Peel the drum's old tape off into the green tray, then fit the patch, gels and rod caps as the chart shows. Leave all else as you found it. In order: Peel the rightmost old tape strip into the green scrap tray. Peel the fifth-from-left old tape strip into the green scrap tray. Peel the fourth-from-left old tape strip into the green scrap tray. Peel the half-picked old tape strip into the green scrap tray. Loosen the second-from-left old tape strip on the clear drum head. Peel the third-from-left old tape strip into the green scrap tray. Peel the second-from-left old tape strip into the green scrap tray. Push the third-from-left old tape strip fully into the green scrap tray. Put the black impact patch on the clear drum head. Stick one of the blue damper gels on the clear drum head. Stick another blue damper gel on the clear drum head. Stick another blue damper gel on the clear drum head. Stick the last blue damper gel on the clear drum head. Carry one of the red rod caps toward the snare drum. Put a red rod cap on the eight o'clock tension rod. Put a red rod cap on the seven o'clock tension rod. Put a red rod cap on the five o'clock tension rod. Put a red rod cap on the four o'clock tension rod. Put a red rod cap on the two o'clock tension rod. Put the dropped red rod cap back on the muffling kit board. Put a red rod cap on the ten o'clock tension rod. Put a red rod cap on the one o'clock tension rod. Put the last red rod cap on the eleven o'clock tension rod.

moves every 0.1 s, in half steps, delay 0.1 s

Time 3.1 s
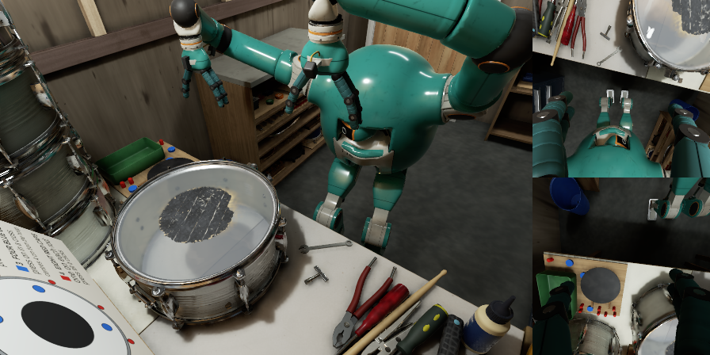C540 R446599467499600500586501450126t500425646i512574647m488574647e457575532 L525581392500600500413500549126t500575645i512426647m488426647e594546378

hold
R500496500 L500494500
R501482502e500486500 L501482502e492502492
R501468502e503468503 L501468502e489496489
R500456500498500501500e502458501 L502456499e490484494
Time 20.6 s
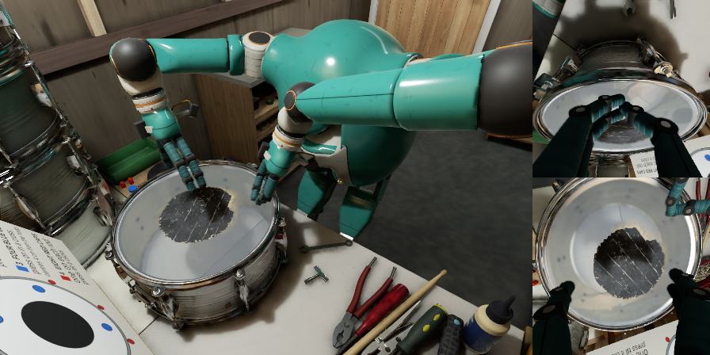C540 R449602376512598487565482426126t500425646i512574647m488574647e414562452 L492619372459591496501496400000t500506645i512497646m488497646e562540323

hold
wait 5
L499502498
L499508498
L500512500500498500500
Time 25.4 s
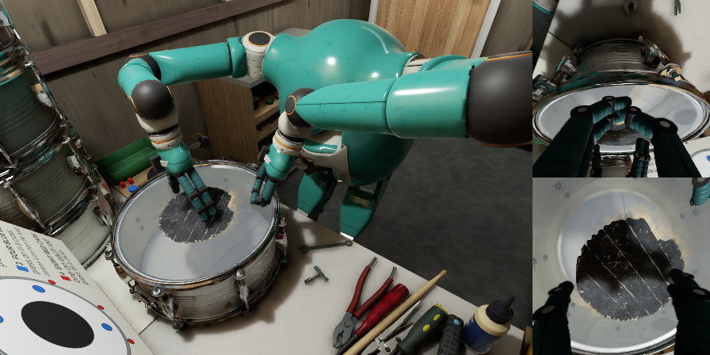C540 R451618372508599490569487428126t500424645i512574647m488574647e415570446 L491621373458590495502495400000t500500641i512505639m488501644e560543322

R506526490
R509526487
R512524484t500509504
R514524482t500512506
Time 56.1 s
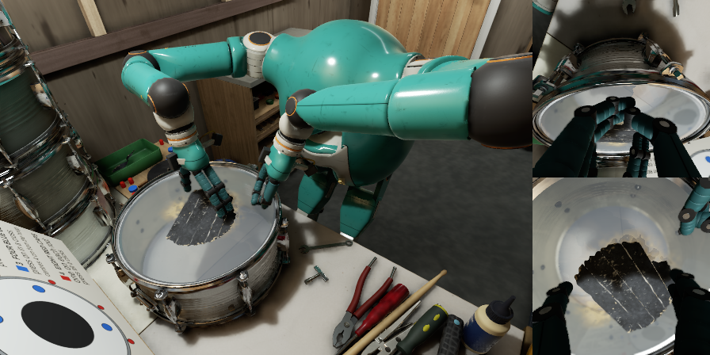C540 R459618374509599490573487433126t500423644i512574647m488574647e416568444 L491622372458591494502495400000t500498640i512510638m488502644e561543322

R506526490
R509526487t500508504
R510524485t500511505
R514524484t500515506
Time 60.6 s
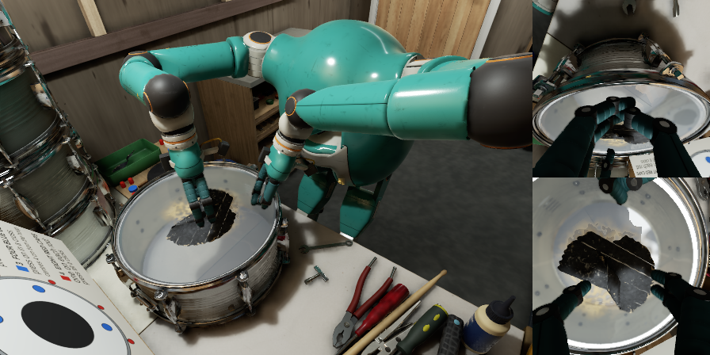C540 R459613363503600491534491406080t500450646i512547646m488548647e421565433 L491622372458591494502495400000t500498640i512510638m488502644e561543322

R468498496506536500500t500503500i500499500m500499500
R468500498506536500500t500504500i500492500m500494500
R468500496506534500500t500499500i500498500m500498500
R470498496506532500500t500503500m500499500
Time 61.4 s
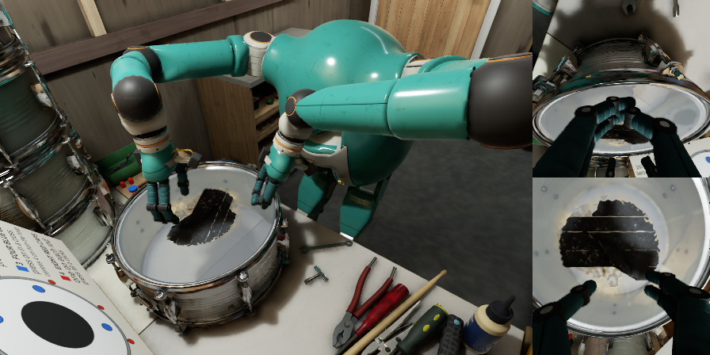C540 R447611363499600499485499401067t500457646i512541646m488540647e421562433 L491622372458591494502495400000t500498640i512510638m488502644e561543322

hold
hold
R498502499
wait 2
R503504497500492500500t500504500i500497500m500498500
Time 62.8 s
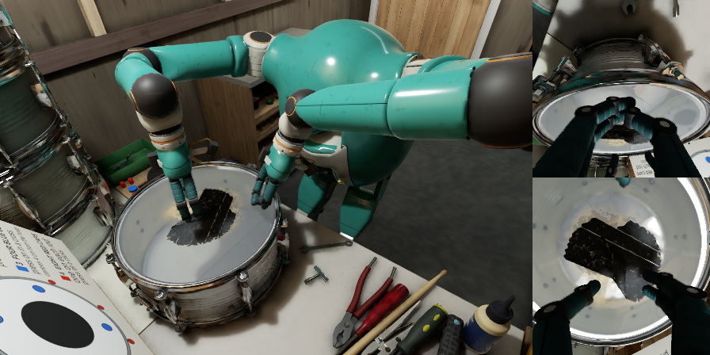C540 R456612363502600493539493408059t500462646i512538647m488537647e420564434 L491622372458591494502495400000t500498640i512510638m488502644e561543322

R531506498492438494500
R533508499494438493500
R531506498496440495500
R524506497496448495500
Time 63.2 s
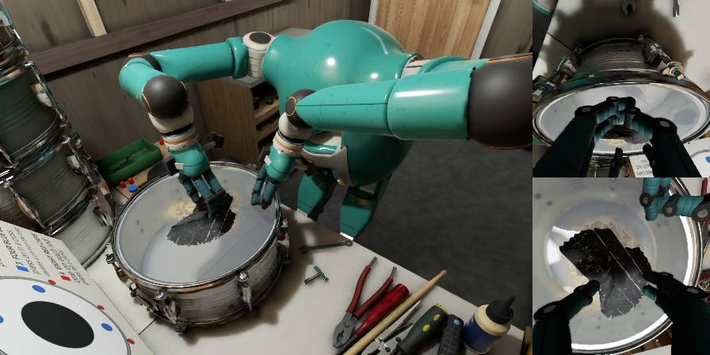C540 R464614364511599491579486441059t500461646i512538647m488538647e421568433 L491622372458591494502495400000t500498639i512510638m488502644e561543322

R518506497498460494500
R512512499499474496500
R506518498499486498500
R501522498
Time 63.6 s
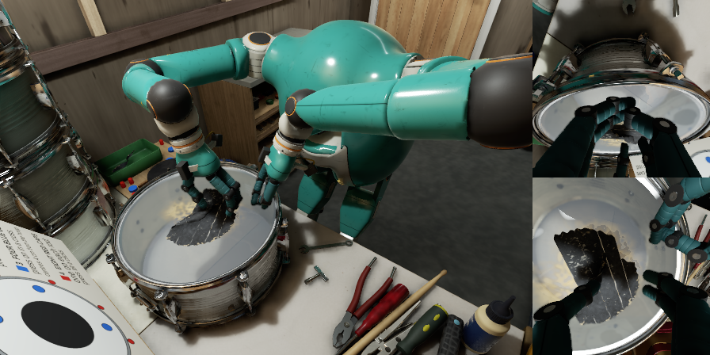C540 R468615364515599493591483463059t500461646i512538647m488538647e421570432 L491622372458591494502495400000t500498639i512510638m488502644e561543322

R499526498
R498528499
R498528499
hold
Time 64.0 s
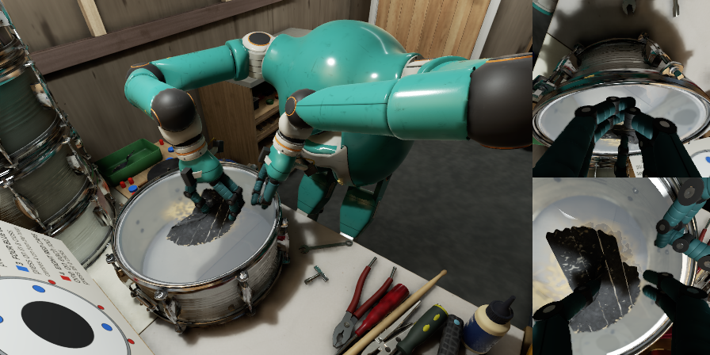C540 R468619364515599493592483465058t500463645i512538647m488538647e421572432 L491622372458591494502495400000t500498640i512510638m488502644e561543322

R499526496t500497501
hold
Rt500496502
hold
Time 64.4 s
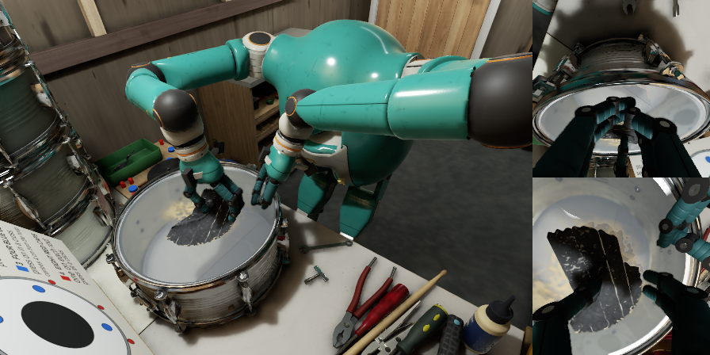C540 R468619364514599494592485465058t500463644i512538647m488538647e421572431 L491622372458591494502495400000t500498640i512510638m488502644e561543322

Rt500495502
hold
Rt500494503
R499522496
R499514496t500494503
R496506495t500494502e497498505
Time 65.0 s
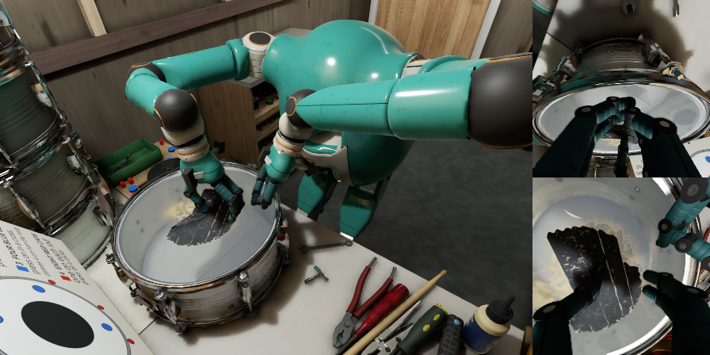C540 R468619364513599494592485465058t500462645i512538647m488538647e422571431 L491622372458591494502495400000t500498640i512510638m488502644e561543322

R493498491500504494500t500494501
R489492489498510494500
R481486484499518496500
R476482480499526498500
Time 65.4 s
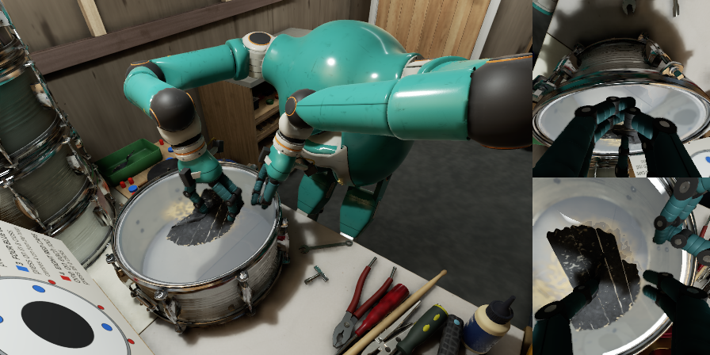C540 R468617363515599494591483462062t500458647i512538647m488538647e421570431 L491622372458591494502495400000t500498639i512510638m488502644e561543322

R474480474500532500500t500499499
R472480473500536500500t500500499
R472480473500536500500t500501499
R472480474500536500500t500502499
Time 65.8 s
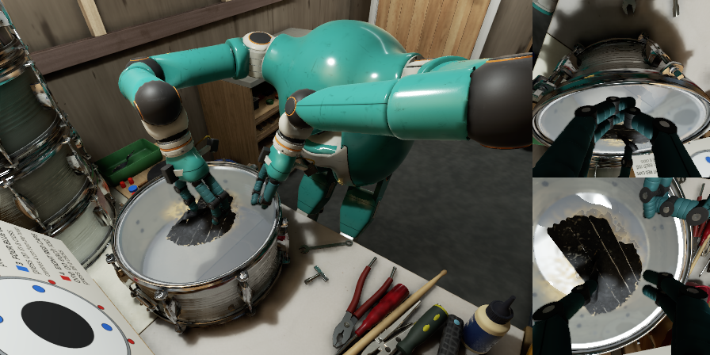C540 R462612357513599489577483439063t500457646i512538647m488538647e422567430 L491622372458591494502495400000t500498639i512510638m488502644e561543322

R474480474500534500500t500502499
R477480475500532500500t500502499
R477480475499530498500t500502500
R475480476498526499500
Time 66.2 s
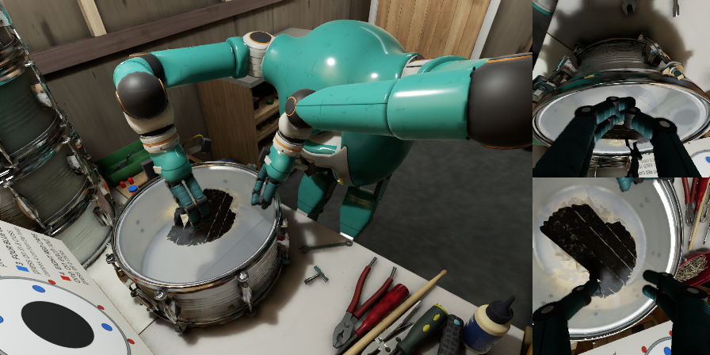C540 R457607352510598486559482421061t500460645i512538647m488538647e423564429 L491622372458591494502495400000t500498639i512510638m488502644e561543322

R475480476498524499500
R477478475495524497500
R477478475495526497500
R475478476498526499500
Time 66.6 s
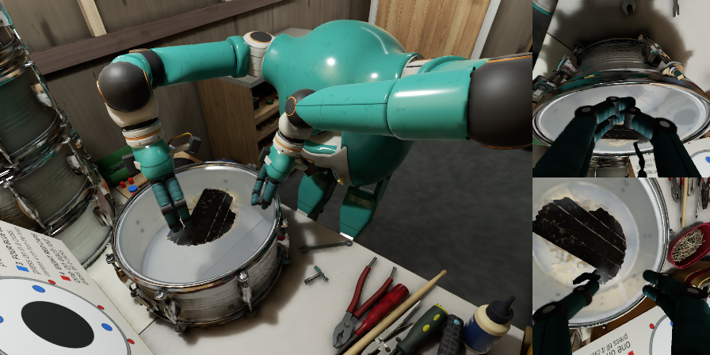C540 R452602348509598482545480413060t500461645i512538647m488538647e424562428 L491622372458591494502495400000t500498639i512510638m488502644e561543322

R475476478498526499500e506480498
R477474484496526499500
R476472488498530499500
R475470492498532499500
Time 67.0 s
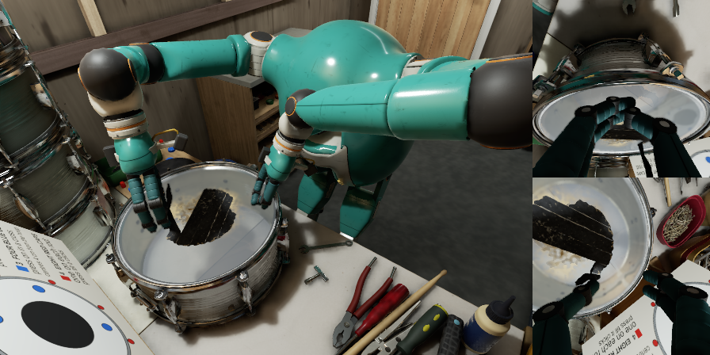C540 R447597344506597477526477406060t500461645i512538647m488538647e425559427 L491622372458591494502495400000t500498639i512510638m488502644e561543322

R475470499500534500500
R472470505500534500500
R475470507500534500500
R477470506500532500500
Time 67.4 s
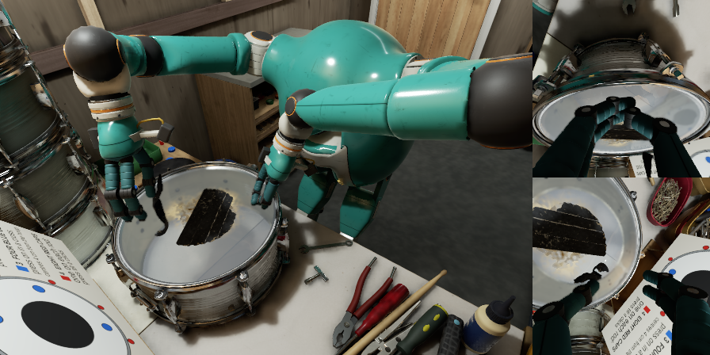C540 R442589344500597475502475403060t500461645i512538647m488538647e426554428 L491622372458591494502495400000t500498639i512510638m488502644e561543322

R481478505502524499500
R487486504502516499500
R492494500
R495500497500504500500
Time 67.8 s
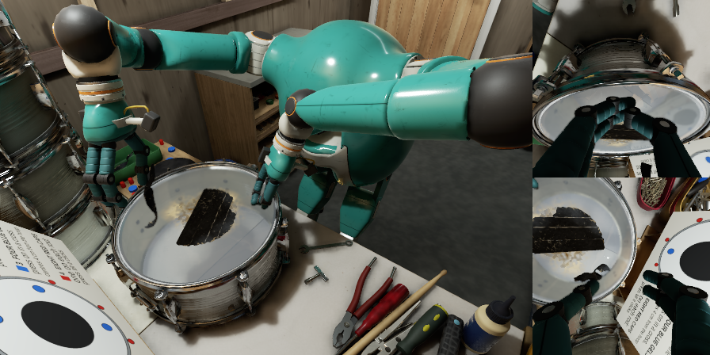C540 R438583346496597476483476405060t500461645i512538647m488538647e426551429 L491622372458591494502495400000t500498639i512510638m488502644e561543322

hold
hold
hold
hold
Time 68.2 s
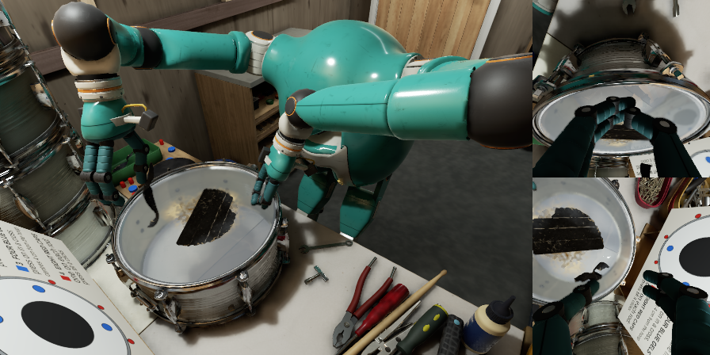C540 R438583345495597476481476405060t500461645i512538647m488538647e426551429 L491622372458591494502495400000t500498639i512510638m488502644e561543322

hold
hold
hold
R492504515502502499500t500502500i500498500m500497500
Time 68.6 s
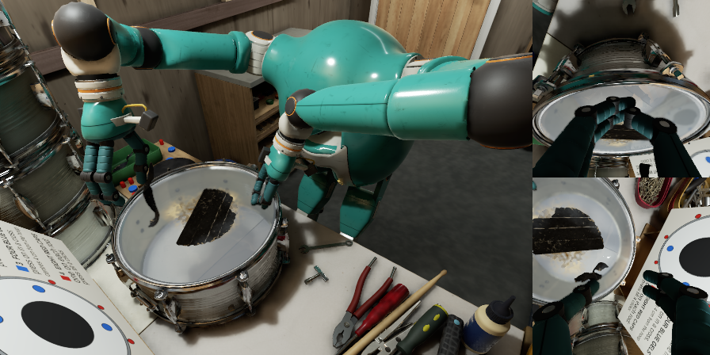C540 R438583345495597476482476405060t500461645i512538647m488538647e426551429 L491622372458591494502495400000t500498639i512510638m488502644e561543322

R485504535504506499500t500505500i500495500m500495500
R475506561506514498500t500505500m500495500e472494549
R468508581510518497500t500505500i500495500m500495500e467494567
R462510602512522497500i500498500m500497500e464498580
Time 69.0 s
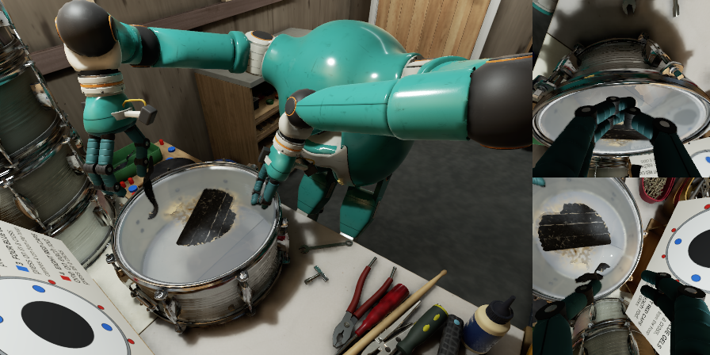C540 R435584353494597478476478405053t500464646i512534647m488534647e422551436 L491622372458591494502495400000t500498639i512510638m488502644e561543322

R458512613513524496500t500513497i500490498m500490498
R456510618513526494500t500505499i500496499m500496499
R456510618513526494500t500499500i500500501m500501500
R454512618513526494500i500503501m500504501
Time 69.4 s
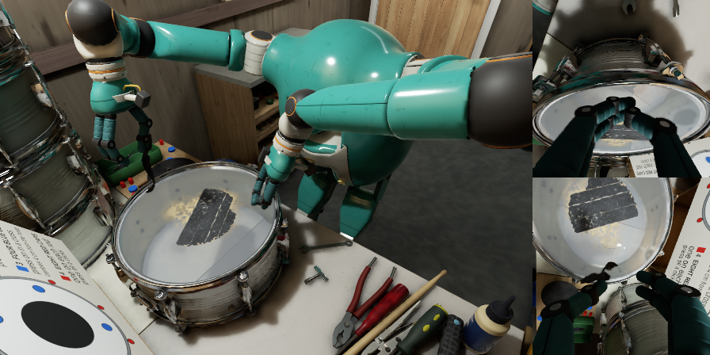C540 R427586378494599487459486410036t500474644i512527645m488527646e415551456 L491622372458591494502495400000t500498639i512510638m488502644e561543322

R451514615512526492500
R444520613512526491500e500500599
R436526607512526492500e508498597
R428532601509516495500e513502594
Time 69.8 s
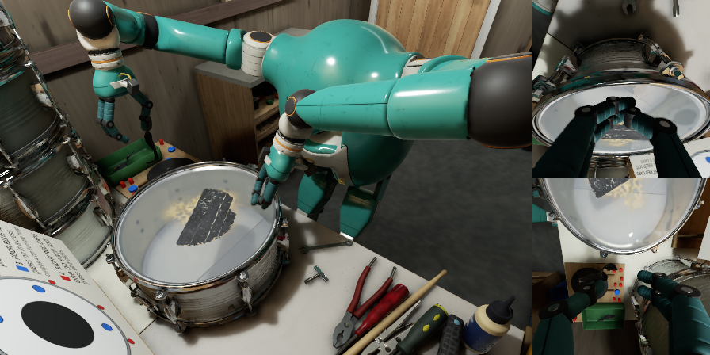C540 R415589408498600497439497420045t500469645i512530647m488530646e414551484 L491622372458591494502495400000t500498639i512510638m488502644e561543322

R422538592e518504588
R413544584
R409550577
R406550574
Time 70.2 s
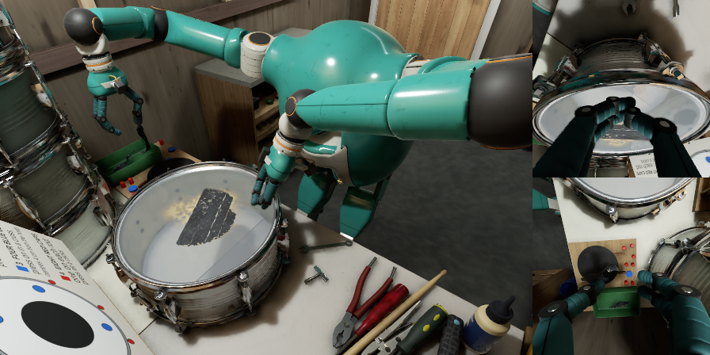C540 R400597426500600500436500423045t500468645i512530647m488530646e417552498 L491622372458591494502495400000t500498639i512510638m488502644e561543322

R406552572
R406554572
R407552569501500502500
R414548563
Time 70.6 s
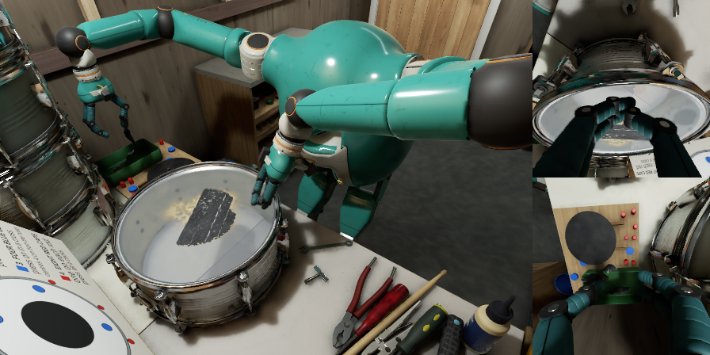C540 R380608443501600500436501423045t500468645i512530647m488530646e420554506 L491622372458591494502495400000t500498639i512510638m488502644e561543322

R426542556
R445532540
R461522525
R480510510
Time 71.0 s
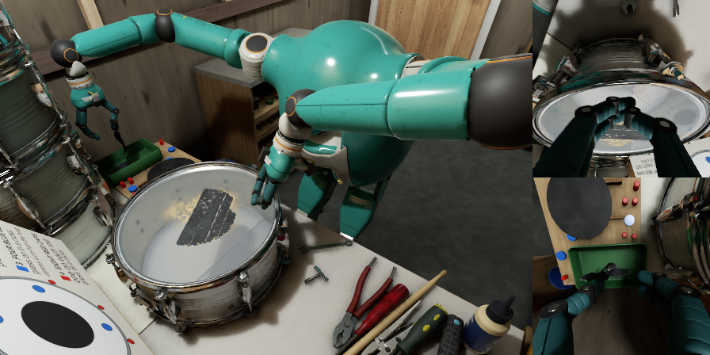C540 R363617456500600500436500423045t500468645i512530647m488530646e419556505 L491622372458591494502495400000t500498639i512510638m488502644e561543322

R494504502
hold
hold
hold
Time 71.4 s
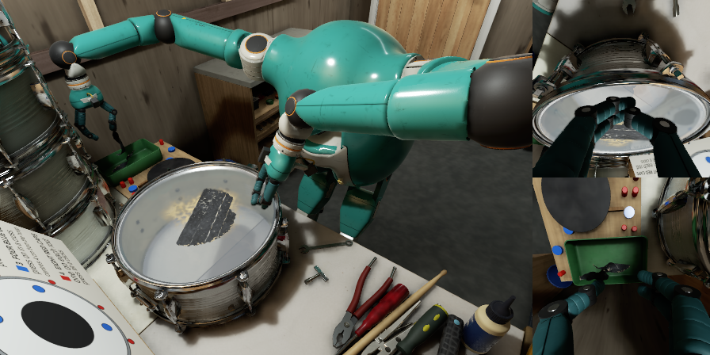C540 R362618457500600500436500423045t500468645i512530647m488530646e419556506 L491622372458591494502495400000t500498639i512510638m488502644e561543322

hold
hold
R497502497
hold
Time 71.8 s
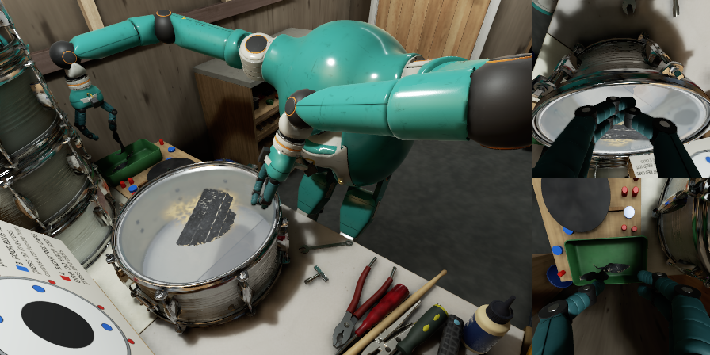C540 R362618457500600500436500423045t500468645i512530647m488530646e419556506 L491622372458591494502495400000t500498639i512510638m488502644e561543322

hold
hold
R495518491t500501500i500499500m500499500
R491536484t500504500i500497500m500497500
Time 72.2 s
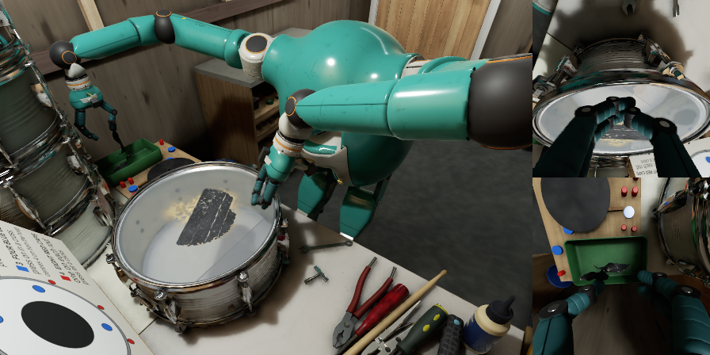C540 R362618457500600500436500423045t500468645i512530647m488530646e419557505 L491622372458591494502495400000t500498639i512510638m488502644e561543322

R487558477500500500500t500501500i500499500m500499500
R485570475t500505499i500495499m500495499e487518475
R488568480t500499500i500501500m500501500
R493556489i500501500m500501500
